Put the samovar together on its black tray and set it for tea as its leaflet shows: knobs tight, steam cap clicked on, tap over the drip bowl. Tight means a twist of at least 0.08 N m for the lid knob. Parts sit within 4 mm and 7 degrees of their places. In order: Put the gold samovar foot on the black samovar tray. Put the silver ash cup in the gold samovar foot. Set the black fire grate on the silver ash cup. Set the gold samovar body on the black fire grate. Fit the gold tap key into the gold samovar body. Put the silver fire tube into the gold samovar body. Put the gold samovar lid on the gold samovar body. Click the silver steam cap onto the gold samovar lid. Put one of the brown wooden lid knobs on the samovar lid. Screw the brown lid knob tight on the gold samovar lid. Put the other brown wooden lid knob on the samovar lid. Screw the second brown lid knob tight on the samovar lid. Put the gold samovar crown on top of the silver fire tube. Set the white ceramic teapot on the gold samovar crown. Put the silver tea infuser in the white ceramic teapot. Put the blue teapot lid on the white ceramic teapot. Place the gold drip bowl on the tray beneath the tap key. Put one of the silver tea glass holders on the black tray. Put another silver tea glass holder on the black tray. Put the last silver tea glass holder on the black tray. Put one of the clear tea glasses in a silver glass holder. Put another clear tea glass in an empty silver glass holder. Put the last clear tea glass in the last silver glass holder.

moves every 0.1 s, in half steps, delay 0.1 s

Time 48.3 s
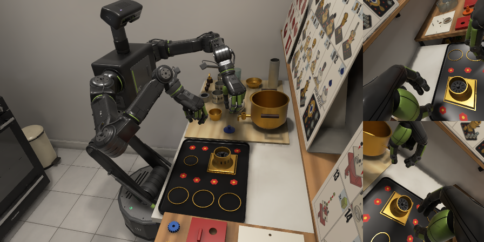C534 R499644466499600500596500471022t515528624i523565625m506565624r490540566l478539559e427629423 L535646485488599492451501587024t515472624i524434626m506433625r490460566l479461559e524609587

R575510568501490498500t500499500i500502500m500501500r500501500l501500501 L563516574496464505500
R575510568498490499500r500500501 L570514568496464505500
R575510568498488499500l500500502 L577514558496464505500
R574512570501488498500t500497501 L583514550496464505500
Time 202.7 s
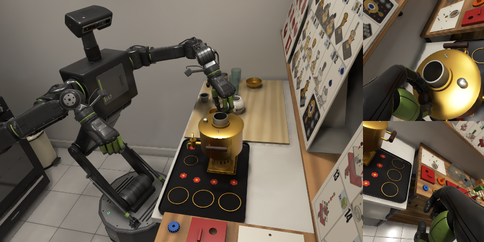C534 R425640421500600500584500445008t517531606i518564608m507543574r490541566l478539560e333613413 L524642475500600501442499581021t515470624i524437625m506432626r490459558l478459553e501610570

L499498502502438501500t501504500i500496500m500496500r500501500
L498498499502404501500t500504500i500496500
L498498499501390498500m500499500
L498496499501388498500t499495500i500505500m500505500r500500508l501502506
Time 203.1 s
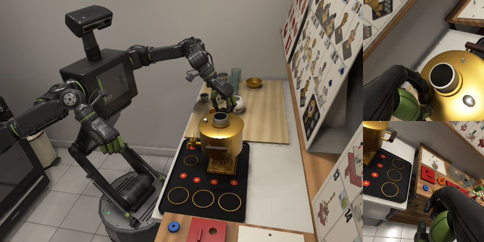C534 R425640422500600500584500445008t517531606i518564608m507543574r490541566l478539560e333613413 L524642475498600501410498544028t516474624i524433625m506429626r490460558l478459554e500607564

L498496499501386498500t499495500i500505500
L500498500501404498500i500505500m500502500e462486409
L499498502503450499500t500499500i500501500m500502499
L498498505503504499500t501496499i499502499m500504498r500500498l500499499e497484501
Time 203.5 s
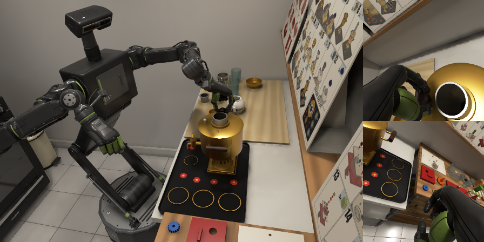C534 R425640421500600500584500445008t517531606i518564608m507543574r490541566l478539560e333613413 L525642474499600499404499472021t515470624i524438626m506431626r490460566l479461560e494604545

L497498507500560500500t501495498r500500497l501500497e522492554
L497498507499598502500t500494499i500503499m500505499
L497498507499612502500r500500497l501500497
L499498506499612502500r500500497
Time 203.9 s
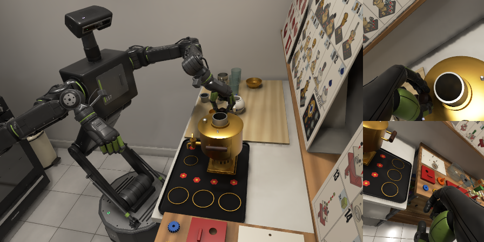C534 R425640422500600500584500445008t517531606i518564608m507543574r490541566l478539560e334613413 L524642475499600501405498530019t517469624i524438625m506433625r490460563l479461557e499604559

L499498506497610501500t497494498r500500497l500500498
L502498505498596499500t498496499m500502500r500500499l500500499
L502498505498554499500t500499500i499500500m500501500r500500501l500500501
L501498503498502499500t500501500i500498500m500498500
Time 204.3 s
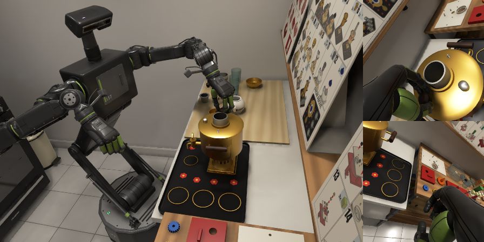C534 R425640422500600500584500445008t517531606i518564608m507543574r490541566l478539560e333613413 L524642475500600502439498579019t517470624i524439625m506433626r491460561l479461555e501609568

L501498503500446500500t500503500i500496500m500496500
L500498500500408500500t500505500i500495500m500495500r500500501
L501498498499392497500i500496500m500497500
L501498498499386497500t498495500i500504501m500506500r499500504l500500504
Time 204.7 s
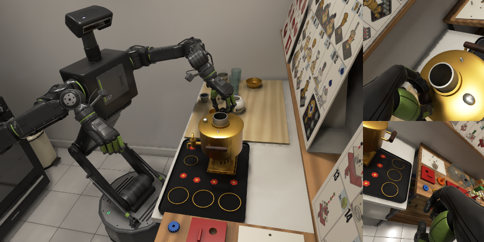C534 R425640421500600500584500445008t517531606i518564608m507543574r490541566l478539560e333613413 L524642475499600501411498545027t517474625i524434625m506429626r491460562l479461556e500607564

L500496500501386498500t498494500i500504501m500506500
L498496499503402499500t498494500i500505500m500506500e459482410
L497498501503446499500t500498499m500502499
L498498504500498500500t501494498i499503499m500505498r500499498l500500498e496486498
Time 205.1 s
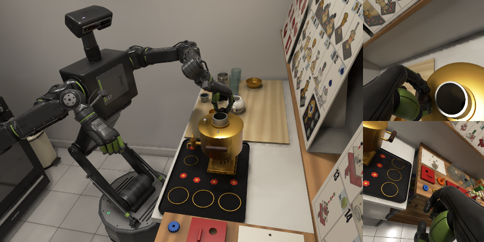C534 R425640421500600500584500445008t517531606i518564608m507543574r490541566l478539560e333613413 L524642474499600500404499471020t515470625i524438626m506432627r490460566l479461560e493604544

L499498506499554502500t501493498i499503499r500500497e520490553
L499498508499594502500t501493498i499504499m500506498l501500497
L497498507499612502500r500500497l501499497
L498498505500614500500t499493498r500500497
